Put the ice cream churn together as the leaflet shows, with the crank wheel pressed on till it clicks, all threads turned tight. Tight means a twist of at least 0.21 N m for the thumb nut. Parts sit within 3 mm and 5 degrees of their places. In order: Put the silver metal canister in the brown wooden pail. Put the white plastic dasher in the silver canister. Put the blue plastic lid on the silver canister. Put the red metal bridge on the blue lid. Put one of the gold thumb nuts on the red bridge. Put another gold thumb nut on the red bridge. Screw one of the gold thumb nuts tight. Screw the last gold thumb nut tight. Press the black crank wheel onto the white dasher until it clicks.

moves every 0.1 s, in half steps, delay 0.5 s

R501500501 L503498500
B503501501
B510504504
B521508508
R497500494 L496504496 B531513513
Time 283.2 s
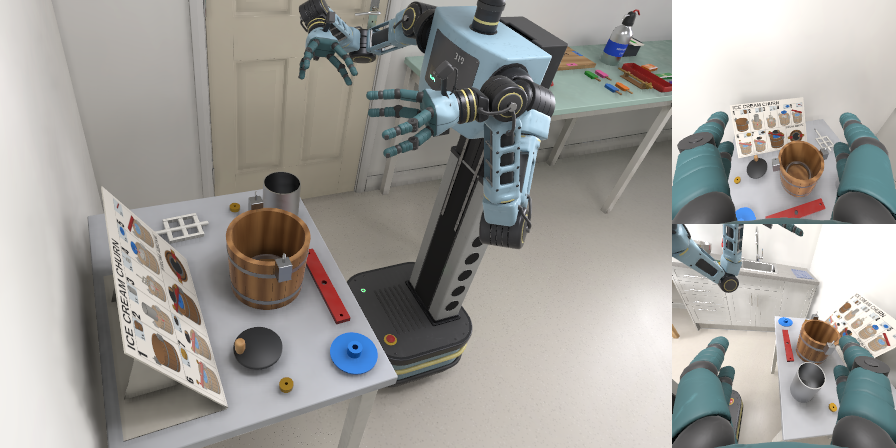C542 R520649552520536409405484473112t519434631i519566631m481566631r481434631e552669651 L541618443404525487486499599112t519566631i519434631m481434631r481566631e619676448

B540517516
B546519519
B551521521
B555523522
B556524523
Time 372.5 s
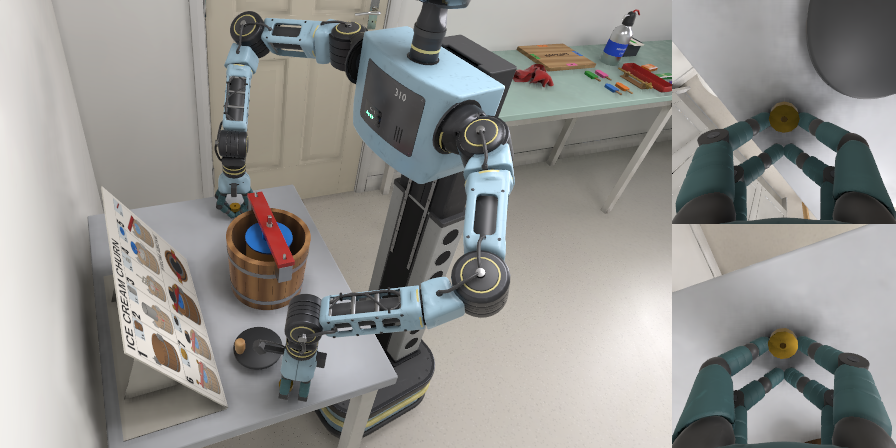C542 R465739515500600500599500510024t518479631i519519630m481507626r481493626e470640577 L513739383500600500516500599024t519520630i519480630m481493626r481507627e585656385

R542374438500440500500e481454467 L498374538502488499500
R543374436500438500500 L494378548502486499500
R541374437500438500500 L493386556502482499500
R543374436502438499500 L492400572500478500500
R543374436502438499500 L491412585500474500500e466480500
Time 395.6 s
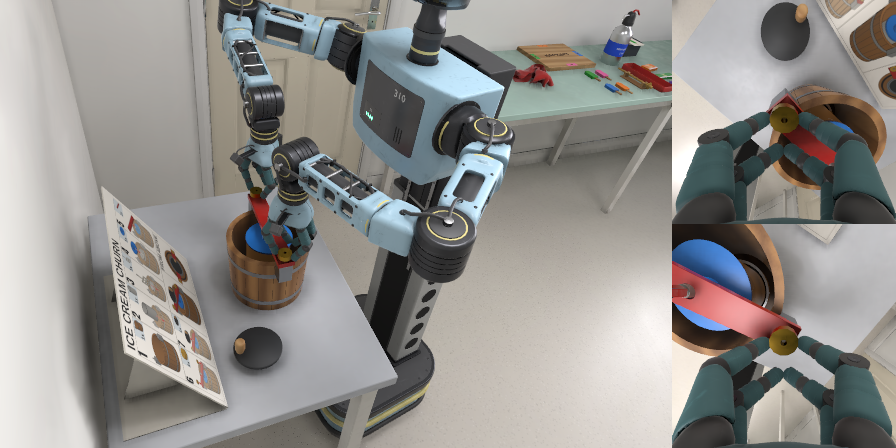C542 R486691484500600500421500561028t518478631i519522631m481507627r481491627e464619555 L504691435500600500405500530028t519522631i519478631m481492627r481508627e563636386

R481498491500348500500m500503501 L485500486500358500500
R484498484500346500500m500502501r500498501 L490498482500358500500
R489500481500346500500 L493498480500358500500
R492500479500346500500e497504478 L498500480500358500500m500499500r500501500
R497500478500348500500e497502475 L502500479500358500500
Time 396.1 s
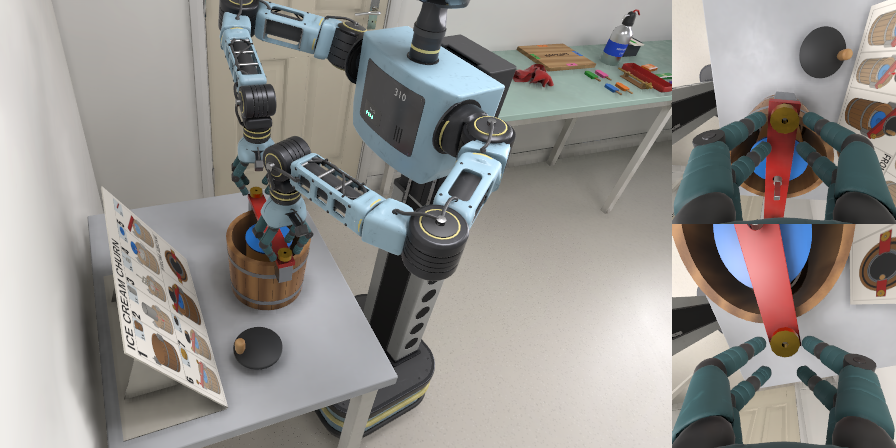C542 R482691484500600500404500473036t518474631i519526631m481523630r481477630e464619557 L500691434500600500415500447037t519527631i519474631m481477631r481523631e561636388

R502498479500348500500e498498477 L507500478500358500500
R508498477497348500500e498504477 L512500479500358500500
R512498479497346500500e499502478 L516498481500358500500
R517498483500346500500e499500478 L518498487500358500500
R521500488500346500500e501502480 L521498492500360500500e515502494
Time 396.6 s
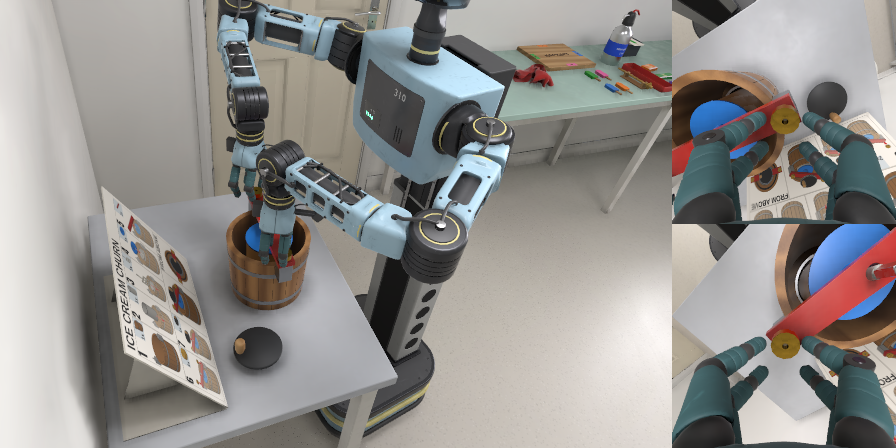C542 R478691481500600501481501402036t518474631i519526631m481526631r481474631e464620554 L498691431500600500502500400037t519527631i519474631m481475631r481525631e561638388

R523498491500348500500e500504483 L523500494500358500500
R527498496500348500500e499502488 L523498498500358500500
R526500502500348500500e498506494 L524500503500358500500
R525500507500348500500e499504498 L523498508500358500500
R522500511500348500500e500504500 L521500512500358500500
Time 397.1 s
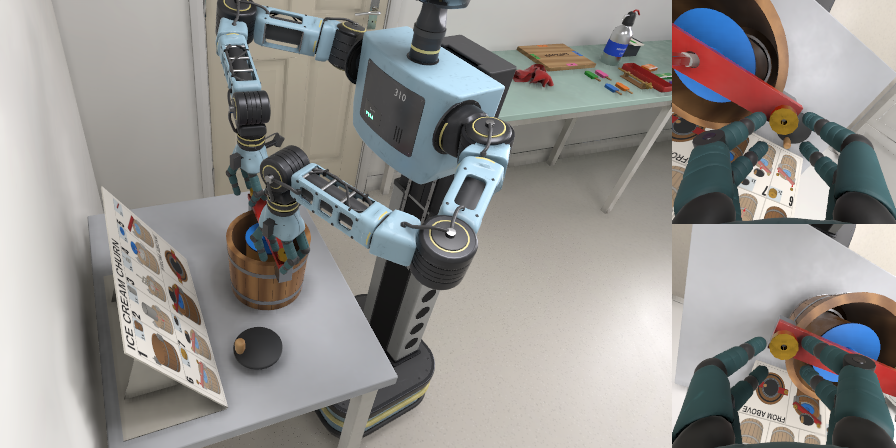C542 R480691476500600500579500439036t518474631i519526631m481526631r481474631e463620550 L500691427500600500586500450037t519527631i519474631m481474631r481526631e565640386

R520500515499346498500e500502507 L519500516500358500500
R517498520499346498500e501502512 L515498518500358500500
R512498524499348498500e499504520 L512498521500358500500
R507500524500356500500e499502523 L506498523500358500500
R505500518500396500500 L502500523500358500500
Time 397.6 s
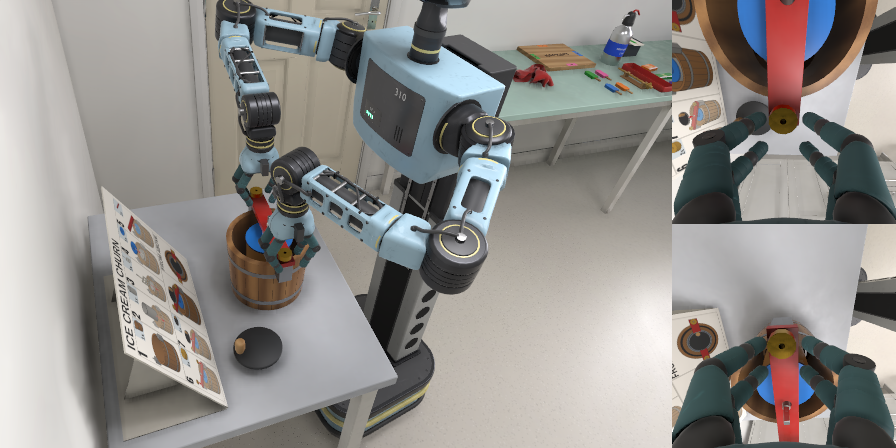C542 R485691476500600500590500543036t518474631i519526631m481526631r481474631e463621548 L505691427500600500588500548037t519527631i519474631m481474631r481526631e568640385

L499500523500366500500
R502498503500478500500 L500500517500404500500
L501500509500448500500
hold
L501498502
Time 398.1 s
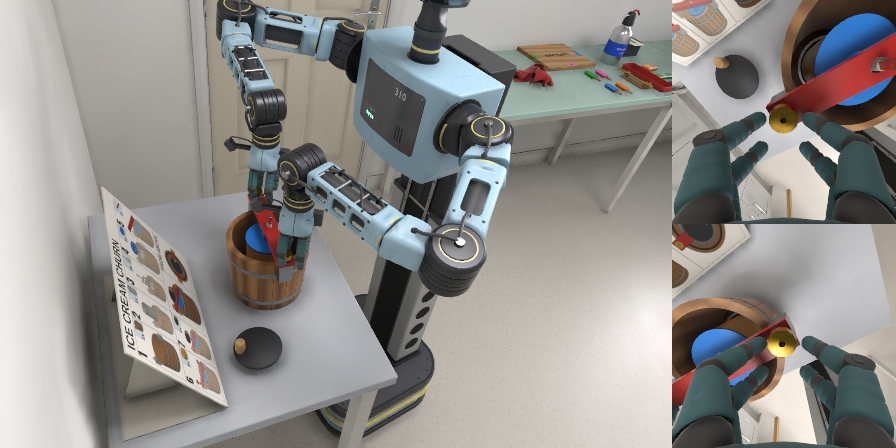C542 R487691480500600500505500600036t518474631i519526631m481526631r481474631e463621551 L507691430500600500505500600037t519527631i519474631m481474631r481526631e569643385

R501500502 L501498502
hold
hold
Rt500505500i500495500m500495500r500505500 Lt500494500i500505500m500505500r500494500
R501498502498502501500 L503498500
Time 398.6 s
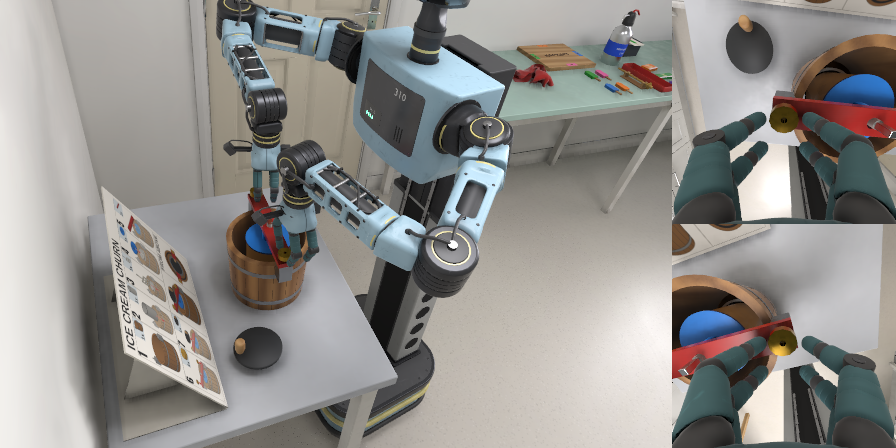C542 R488691480500600500488500599036t518474631i519526631m481526631r481474631e463621551 L507691433500600500454500589037t519527631i519474631m481474631r481526631e567645386

R501498502498504501500t500505500i500495500m500495500r500505500 L503498500500502500500t500494500i500505500m500505500
Rt500499500i500495500m500495500r500505500 L503498500500504500500t500496500i500505500m500505500r500496500
R501500502500508500500t500503499i500497499m500497499r500504499 L503498500500508500500t500495498i500506498m500506498r500494498
R502500499500516500500t500506498i500492497m500493497r500508497 L503500500500516500500t500492497i500511496m500510496r500489496
R501500494500538500500i500495498m500495498r500505498 L504500495500538500500t500490496i500515495m500512495r500487495
R500498490500566500500t500507499i500494499m500495499r500505499 L505498489500566500500i500515495
R498498487500600500500i500494499e500496486 L504498485500600500500t500492498i500514496m500504499r500495499
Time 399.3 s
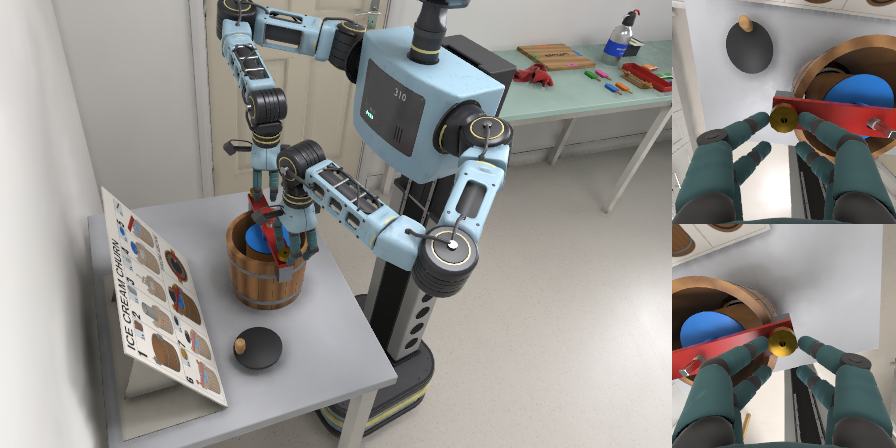C542 R487691480500600500489500599028t518477631i519522631m481521631r481478631e463622552 L507691433500600500454500589028t519522632i519478631m481478631r481521631e567645387

R493498483500628500500t501507498i500493498m500497499r500503499e500494483 L502498482501626502500t500490497i500515495m500503500r500497499
R489500484501644502500t501508498i500491497m500497499r500503499e501496480 L498498480501642502500t500489497i500517495m500503500r500497499
R485500486501650502500t501509497i500489496m500496498r500504498e500500486 L492498481500650500500i500517494m500504499r500497498
R481500491500652500500t500510497i500487496m500495498r500505498e500500493 L487498482500652500500
R479500495500654500500t500511497i500486495m500494498r500506498e501496494 L484498487500654500500m500502499r500497499
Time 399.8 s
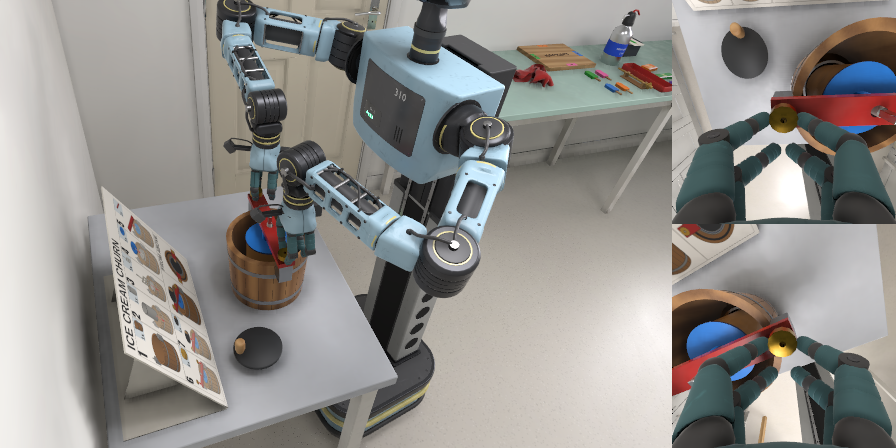C542 R487691479500600500509500600026t518478631i519520631m481515629r481486629e463622551 L507691432500600500473500596024t519520631i519479631m481491627r481508627e567645386

R478500501500654500500i500485494m500495498r500505498 L480498492500654500500t500490497i500516495r500499500
R479500505500654500500 L478498496500654500500e483488504
R478498511500652500500 L477498502500652500500t500491497i500514495m500499500e482488505
R480498517500652500500t500511496i500485495 L479498508501652502500t500492497r500501500e479488508
R483500521500654500500 L480498514501652502500i500513496m500498500e479490508
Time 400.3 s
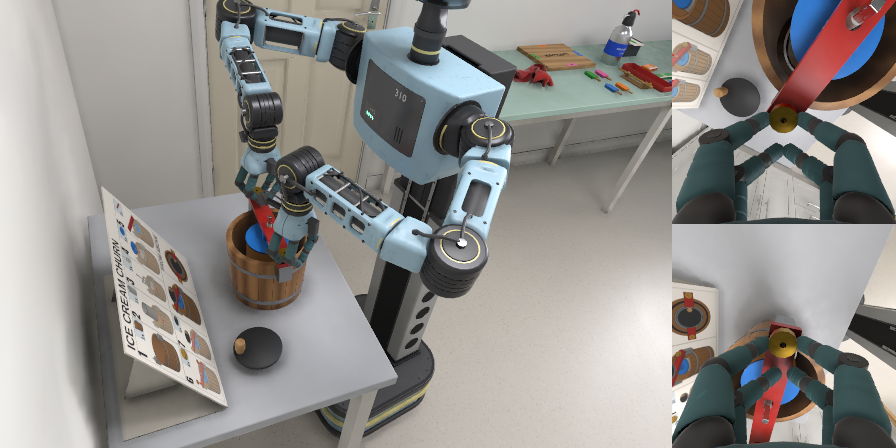C542 R485691476500600500588500548025t519479631i519520631m481510627r481490628e463621548 L506691427500600500565500576024t519519631i519479631m481493627r481506627e569642385

R487500524500654500500 L483498517500654500500m500499500e477492509
R494498526500652500500 L486498522498654501500t500490497i500516494m500503499r500497499e474490511
R500498527500652500500 L490498524498654501500t500489497i500517494m500504499r500496499
R504498527501652502500 L495498528500654500500
R508500526500654500500e502496520 L500498527500652500500m500503499r500497499
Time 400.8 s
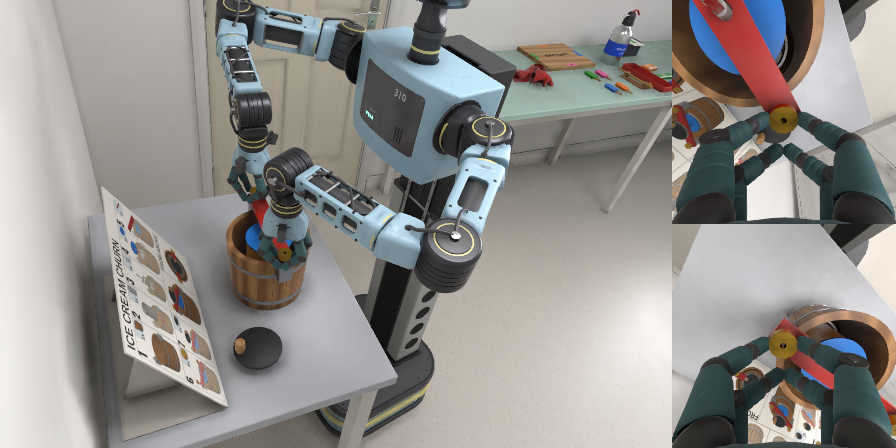C542 R480691476500600500582500443024t518480631i519520631m481507626r481493627e463620549 L501691426501600500597500476024t519520631i519479631m481492627r481507627e566640386

R514500524500652500500t501509497 L507498527500652500500
R518500522500652500500 L511498526500652500500t500490497i500515495m500501499r500499499
R521498517502652499500 L516498523500654500500i500513496r500500499
R524498513502654499500e501498502 L521500519500654500500t500491497i500512496m500499500r500501500e502490499
R527500508502654499500e500494497 L523500516500654500500e507488495
